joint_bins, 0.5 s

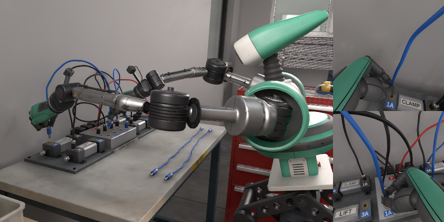R joints 122 11 -103 81 60 -60 126, 680 105 136, 29 55 -78, 87 -49 -3, 0, tips 15 39 125, 16 54 126, 6 44 68, -10 41 61, -22 40 55. L joints 114 46 -98 56 97 -38 55, 802 309 133, 33 -58 -75, -86 -50 1, 0, tips 15 -38 125, 16 -56 127, 7 -44 70, -10 -41 62, -21 -40 56. Torso joints 133. Base. Camera 44 1060 413, 38 -90 -21, -92 -40 5

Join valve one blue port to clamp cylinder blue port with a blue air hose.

124 127 126 127 119 133 133 0 128 130 127 128 126 127 128 128 126 128 129 125 128 129 126 122 126 129 126 126 137 129 0 128 128 128 128 128 128 128 128 128 128 128 127 128 128 128 128 128 128 128
